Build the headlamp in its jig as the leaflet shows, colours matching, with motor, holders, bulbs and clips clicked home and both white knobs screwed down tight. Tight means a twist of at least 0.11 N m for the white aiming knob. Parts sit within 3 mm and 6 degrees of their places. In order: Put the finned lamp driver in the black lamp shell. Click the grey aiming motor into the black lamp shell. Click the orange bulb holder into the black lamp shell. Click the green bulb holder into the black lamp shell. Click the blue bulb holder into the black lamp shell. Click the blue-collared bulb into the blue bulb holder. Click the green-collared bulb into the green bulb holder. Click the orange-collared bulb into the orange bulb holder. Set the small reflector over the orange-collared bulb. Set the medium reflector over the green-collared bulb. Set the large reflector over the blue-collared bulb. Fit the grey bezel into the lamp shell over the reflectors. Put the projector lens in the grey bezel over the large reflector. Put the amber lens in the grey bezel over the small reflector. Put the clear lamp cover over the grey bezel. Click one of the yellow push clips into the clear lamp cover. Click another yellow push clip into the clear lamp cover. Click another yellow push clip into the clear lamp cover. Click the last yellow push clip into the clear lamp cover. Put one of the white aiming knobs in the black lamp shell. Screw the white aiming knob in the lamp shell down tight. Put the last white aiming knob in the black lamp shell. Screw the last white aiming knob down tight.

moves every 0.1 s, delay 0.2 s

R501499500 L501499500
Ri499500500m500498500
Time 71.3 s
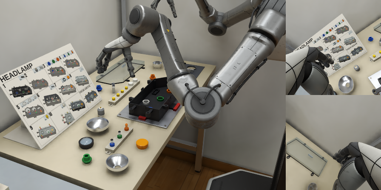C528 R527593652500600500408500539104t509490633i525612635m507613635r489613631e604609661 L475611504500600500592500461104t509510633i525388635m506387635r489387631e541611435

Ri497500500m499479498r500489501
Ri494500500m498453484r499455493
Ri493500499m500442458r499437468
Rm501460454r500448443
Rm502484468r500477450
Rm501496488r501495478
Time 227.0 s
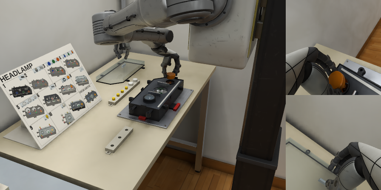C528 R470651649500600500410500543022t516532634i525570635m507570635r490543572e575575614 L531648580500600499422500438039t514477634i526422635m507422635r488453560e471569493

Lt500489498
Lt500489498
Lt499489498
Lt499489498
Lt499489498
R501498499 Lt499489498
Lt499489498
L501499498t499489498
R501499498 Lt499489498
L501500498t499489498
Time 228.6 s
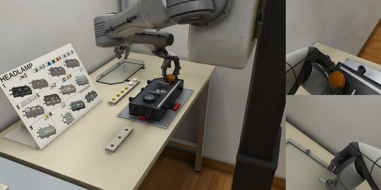C528 R470651650500600500410500543022t516532634i525570635m507570635r490543572e575575614 L531651580500600500422500438039t514477634i526422635m507422635r488453560e472570492

L501506498t499489498
L501504498t499489498
Lt499489498
Lt499489498
Lt499489498
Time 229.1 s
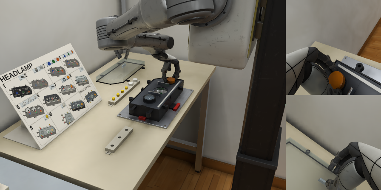C528 R470651650500600500410500543022t516532634i525570635m507570635r490543572e575575614 L531654580500600500422500438039t514477634i526422635m507422635r488453560e473573492

Lt499489498
R500503499 Lt499495499i499503499m500502499
R500510499 Lt500501500i500501500m500501500
R500517498 Li500499500m500499500
R501522498
R501522498t500502500i500497500m500497500 Lt500501500i500499500m500499500
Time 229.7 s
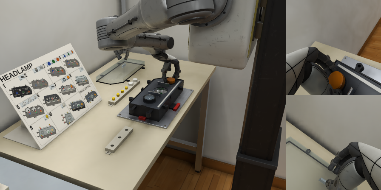C528 R470654650500600500410500543022t516532634i525570635m507570635r490543572e573578613 L531654580500600500422500438041t514479634i526421635m507421635r488453560e473573492

R501518499t501504500i500496500m500496500 Li500498500m500498500
R501511498i500496500m500496500 L500495498t499505500i500495500m500495500
R501504499t500503500i500496500m500496500 L500488498t499504500r500502505
Rt500503500i500496500m500496500 L500482499r500501505
Ri500495500m500496500 L501481498r500501506
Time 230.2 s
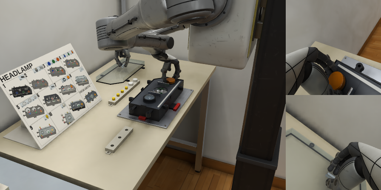C528 R470663650500600500410500543014t516536634i526565635m507566635r490543572e571582610 L531653580500600500422500438049t513482634i526417635m507417635r488453560e472572492

Rt500503500i500495500m500495500 L501485498m500499500r501501506
Rt500503500i500495500m500495500
Rt500503500i500495500m500495500 Lr500501504
Rt500499500i500499500m500499500 Lr500501502
R501499498t500505498i499497498m500498498r500500499
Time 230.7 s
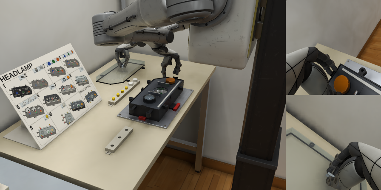C528 R470663650500600500410500543004t517539634i526559636m507559636r490543572e571582610 L531647580500600500422500438052t513484634i526415635m507415635r489456570e470569492

Rt501512496i498495497m500496497r500500497 Lt500501500i499498500m500501500
Rt502516495i498493497m499494497 Lt499506501i498491502m499510497
Rt501514495r500500497 Lt497515501i494482501m498531477
Rt501514495m499494497r500500497 Lt496522499i494478499m499536456
Rt501513495r500500497 Lt497519498i493483497m501522458
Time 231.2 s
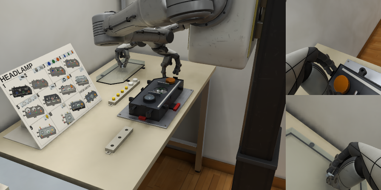C528 R470664650500600500410500543002t517541634i525558635m507558635r490543569e571582610 L531647580500600500422500438056t512488635i525409637m506422633r489457571e470569492

Rt501513495r500500497 Lm501506472
Rt501513495r500500497 Lm501501488
Rt501513495r500501497 Lm500501494
Rt501514495r500501497
Rt500514496
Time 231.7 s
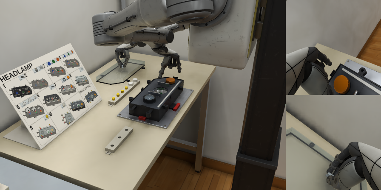C528 R470664650500600500410500543002t517540633i525558635m506558635r490544564e571582610 L531647580500600500422500438073t509510633i517388634m507452582r489457571e470569492

Rt500513496r499501498
Rt500514495
Rt500514495r500502499
Rt500514495
Rt500513495r500501500
Rt500513495
Rt500513495
Rt500513495
Rt500514495
Rt500514495
Rt499513496
Rt499513496
Rt499514495
Rt499514495
Rt499514495
Rt499513495
Rt499513495
Rt499513495
Rt499514496 Lt501497500i500505501
R500492498t499514496 L495498494500498500500t501494500i500509501
R501484497500499500500t499514496 L489498489500495500500t502491501i500511501
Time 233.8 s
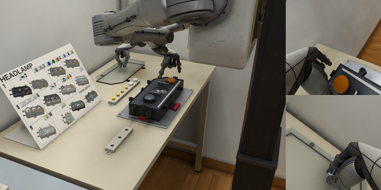C528 R470664650500600500410500543002t517540634i525558635m506558635r489547560e571582610 L531647580500600500422500438073t509510633i517388634m506453581r489457571e470569492

R502474493500497500500t498513495 L480497481500492500500t502490500i500511500
R504466488500495500500t498513495 L472496475500490500500t502490501i500510498
R507463476500493500500t498513495m500495498 L465496470500487500500t502490497i500511494
R510464465500491500500t498513495 L461496467500486500500t502490494i499510491
R514469457500490500500t498513495e523479508 L459496465500485500500t503490491i500509491
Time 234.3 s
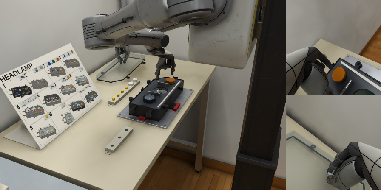C528 R471653647500600500408500539002t517541634i525559635m506558635r489547560e578575614 L521646572500600500430500428049t511495634i517407634m506453581r489457571e459571480

R515474453499490500500t498513495e521482506 L459495465500485500500t502490491i500509494
R516480449499490500500t498513495e519486504 L459496465500485500500t502490494i501510497
R516484447499490500500t498513495 L459496466500485500500t502491497i501510499
R516487447499490500500t498513495 L459496466500485500500i501505500
R516489447499489499500t498513495 L459496465499485500500t501496500i501503500
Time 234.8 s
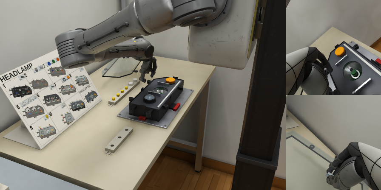C528 R478640624499600501403499522002t517541634i525559635m506558635r489547560e590567617 L500644555500600501452501412024t515479622i517423623m506453581r489457571e445577454

R517492446499489499500t498513495 L459496465499485500500t500497500i500502500e487499455
R516493446499490500500t497513495 L459496466499485500500t499504500i500503500
R517496446499490500500t497513495 L458496466500485501500t499500500i500505499m500500499r500500499
R516497446499490500500t497513495 L459496466500485501500t501497500i500501500m501500500r500500501
R517499446499490499500t497513495 L458496466500485500500t500497500i500501500r500500501
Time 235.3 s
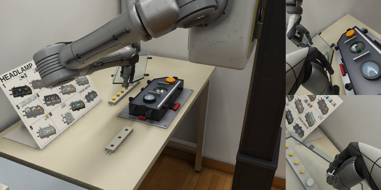C528 R486636597499600501400499505002t517541633i525559635m506558635r489547560e597568615 L479642538500600500477500403018t515475622i518428623m506453580r489457571e440578429

R516500446499490499500t497513495 L459496466500485500500t501493499i501504499m500500498r500500498
R515501450499491500500t497513495 L459497466499485500500t500498500i500499500m499500500r500500499
R513503455499492500500t497513495 L460497466499486500500
R511503466500493500500t497513495 L462497469500487501500r500500501e500490468
R508503475500495499500t497513495 L466497472500488501500r500500501
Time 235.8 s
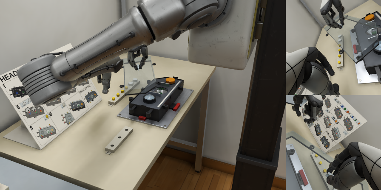C528 R494636571499600500401499488002t517541633i525559635m506558635r489547560e599575612 L457640520501600500504500400012t516470622i518431623m507453579r489457570e440577407

R504501486t497513495 L474498478500490500500
R502500494499499500500t497513495 L482499484500493500500
Rt497513495 L491499491500496500500
Rt497513495
Rt496513495
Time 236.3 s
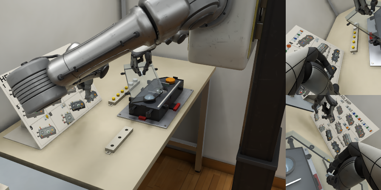C528 R497638563500600500402500482002t517541633i525559635m506558635r489547560e598578610 L443639509500600501521500402013t516470622i518429623m506453580r489457571e441574397

Rt496513495
Rt496513495
Rt496513495
Rt496513495 B497500500
Rt496513495 B486500500
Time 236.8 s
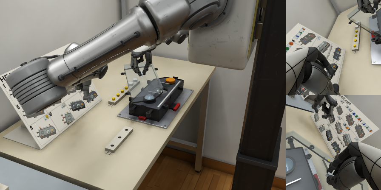C528 R497638563500600500402500482002t517541633i525559635m506558635r489547560e598578610 L443639509500600500522500402013t516470622i518429623m506453580r489457571e441574397

Rt496512495 B471500500
Rt496512495 L504497497500500501500 B458500500
Rt496513496 B455500500
Rt496513496 B463499500
Rt496513496 B479499500
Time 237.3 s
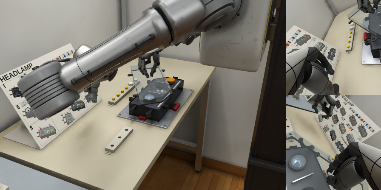C528 R511637556500600500402500482002t517541633i525558635m506558635r489547560e613578604 L457639502500600500522500402013t516470622i518429623m506453580r489457571e454574390

Rt496513495
Rt496513495
Rt496513495
Rt495513495
Rt495513495
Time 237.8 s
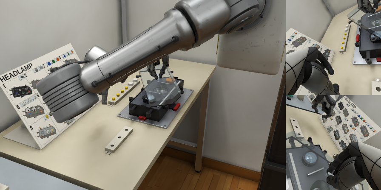C528 R514639555500600500402500482002t517541633i525559635m506558635r489547560e616578602 L460640501501600500522500402013t516470622i518429623m506453580r489457571e459574389

Rt495513495
Rt495513495
Rt495513495
Rt495513495
Rt495513495
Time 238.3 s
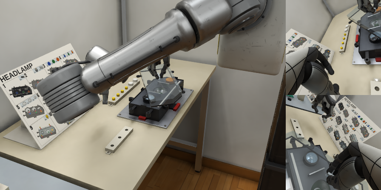C528 R516638554500600500402500482002t517541633i525559635m506558635r489547560e617578602 L461639500500600500522500402013t516470622i518429623m506453580r489457571e459574388

R502498498500497500500t495513495
R502499498500487500500t495513495
R500500499500476500500t495513495
R499500499500470500500t495513495
R499499499500468500500t495513495
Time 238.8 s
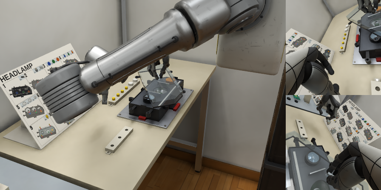C528 R515638554500600500406500465002t517541633i525559635m506558635r489547560e614572605 L461639500500600500522500402013t516470622i518429623m506453580r489457571e459574388

R499499499499467500500t495513495
R499499499499467500500t494513495
R500499499500467500500t494513496
R500499499500467499500t494513496
R500499498500467499500t494513495
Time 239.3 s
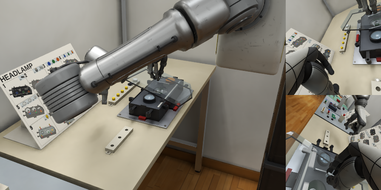C528 R515639554499600500436500423002t517541633i525558635m506558635r489547560e602556612 L461639500500600500522500402013t516470622i518429623m506453580r489457571e459574388

R499498498499466499500t494513495
R500499497499466499500t494513495
R500499497500466499500t494513495
R500500497500467499500t494513495
R500499498500467499500t494513495
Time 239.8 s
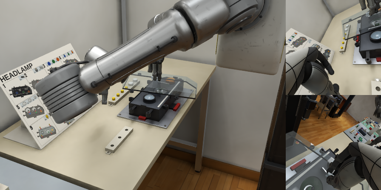C528 R514640554499600500496500400002t517541634i525559635m506558635r489547560e582549613 L461639500500600500522500402013t516470622i518429623m506453580r489457571e459574388

R500499498500466499500t494513495
R500500498500466499500t494513495
R500500498501466499500t494513495
R500501499501467500500t494513495
R500500499501466500500t494513495
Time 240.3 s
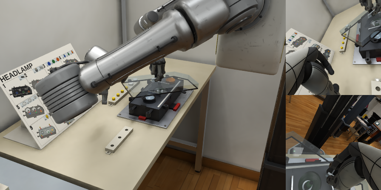C528 R514641553500600499552499415002t517541633i525559635m506558635r489547560e568553609 L461639500500600500522500402013t516470622i518429623m506453580r489457571e459574388

R501500499501467499500t494513495e469503488
R500500498501470499500t494513495
R500500498501476499500t494513495
R501499499500486500500t494513495
Rt494513495
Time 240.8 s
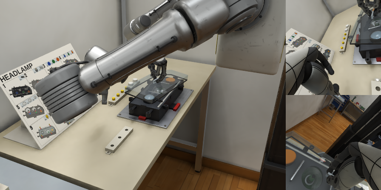C528 R514642553500600499588500453002t517541633i525558635m506558635r489547560e555555604 L461639500500600500522500402013t516470622i518429623m506453580r489457571e459574388

R501499500501499500500t494513496
R501499499t494513496
Rt494513495
Rt494513495
Rt494513495
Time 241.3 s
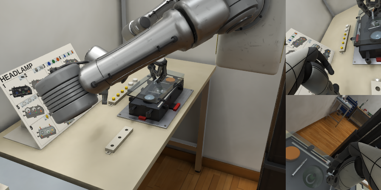C528 R514642553500600500590500457002t517541634i525558635m506558635r489547560e554555604 L461639500500600500522500402013t516470622i518429623m506453580r489457571e459574388

Rt494513495
Rt494513495
R501499500t494513495
Rt494513495
Rt494513495
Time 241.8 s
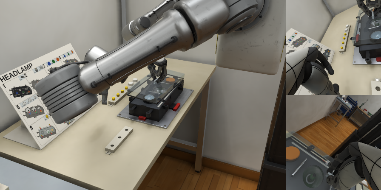C528 R514642553500600500590500457002t517541634i525559635m506558635r489547560e554555604 L461639500500600500522500402013t516470622i518429623m506453580r489457571e459574388

Rt494513495
R501500498501498496500t494513495
R501502498502497492500t494513495
R500505497502497492500t494513496
R500507498t494513496
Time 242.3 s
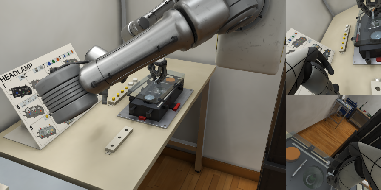C528 R514642553505600501591496459002t517541633i525559635m506558635r489547560e551556602 L461639500500600500522500402013t516470622i518429623m506453580r489457571e459574388

R501508499t494513495
R502507500t494513495
Rt494513495
R501500499501500500500t494513495
Rt494513495i499493498
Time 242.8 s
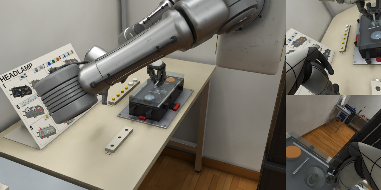C528 R514646553509600502592493460002t517540634i525558635m506558635r489547560e549559600 L461639500500600500522500402013t516470622i518429623m506453580r489457571e459574388

Rt494513495
R501499499t494513495
R501500499t494514495
R501502499501501501500t494514495
Rt494514495
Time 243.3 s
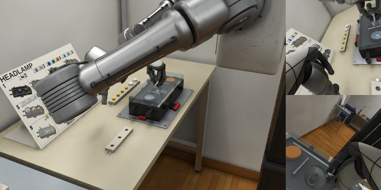C528 R514646553509600503592493460002t517540634i526558636m506558635r489547560e549559600 L461639500500600500522500402013t516470622i518429623m506453580r489457571e459574388

R501500500t495512496i499494498
Rt497505498i499497499m500498499
R501499500t500499500i499500500m500501500
Ri500501500
Rt500499500i500501500m500501500
Ri500501500m500501500
Rt500498500i500502500m500502500
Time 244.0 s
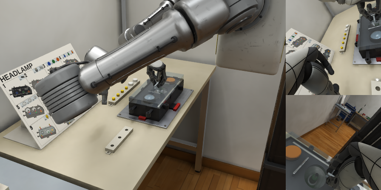C528 R514647553508600503591494459005t517538634i526560636m507560635r489547560e549560600 L461639500500600500522500402013t516470622i518429623m506453580r489457571e459574388

R502495499499500502500t499494500i500506500m500506500r500499502e500494502
R502488500498500504500t499492500i500508499m500507500r500498505
R502484500498500506500t499495500r500497507
R502484500498500506500t500499501i500503500r500498507
R502489500498500504500t500502500m500501500r500499505
Rt500502500r500500503
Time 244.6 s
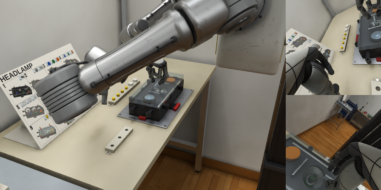C528 R514642553501600501592499460020t515531634i526568635m507567635r489543568e553555603 L461639500500600500522500402013t516470622i518429623m506453580r489457571e459574388

R501499499r500500502
hold
hold
Rt500498501i500504501m500499499
Rt498487503i499516503m499489491
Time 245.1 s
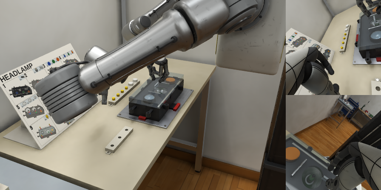C528 R514641553500600500591500460018t516533634i526568636m507567635r489543571e554554604 L461639500500600500522500402013t516470622i518429623m506453580r489457571e459574388

Rt495472502i496531502m499479470
Rt494464498i492536498m500484458
Rt496470496i493527495m501493460
Ri495513496
Rm501500490
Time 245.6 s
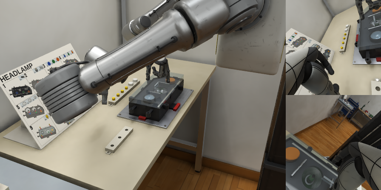C528 R514641553500600500591500460064t510497634i519608636m506547591r489543571e554554604 L461639500500600500522500402013t516470622i518429623m506453580r489457571e459574388

hold
Rm500500498
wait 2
R496499506500508500500t501504501i500495501
R490499514500516500500t501508501i499491501
R485499522500523500500t502510501i500488501
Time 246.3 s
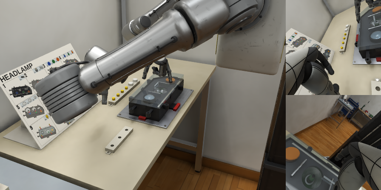C528 R514641553500600500591500459073t509490633i517611634m507547580r489543571e554554604 L461639500500600500522500402013t516470622i518429623m506453580r489457571e459574388

R482499526500528500500t502510500i500489500 L501500501
R480498528500531500500t502510499i500489497 L502501508
R480498528500532501500t502510496i500490494 L503503516
R481498528501531501500t502510493i500490491e511495505 L504506527
R481499528501531501500t502510490i500491491 L505509536
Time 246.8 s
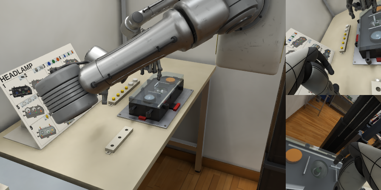C528 R505640565501600500563499422048t511506633i516592633m507547580r489543571e561553607 L461640502500600500522500402013t516470622i518429623m506453580r489457571e459575392

R480498528500531501500t502510492i500490495 L505511544
R480498528500531501500t502510495i501490498 L506512549
R480498528500531501500t502508499i501494500 L507512551
R480498527500531501500t501505500i501495500e505499502 L507512551501499501500e509511553
R480498527500531501500t500503500i500496500e504497502 L506512551
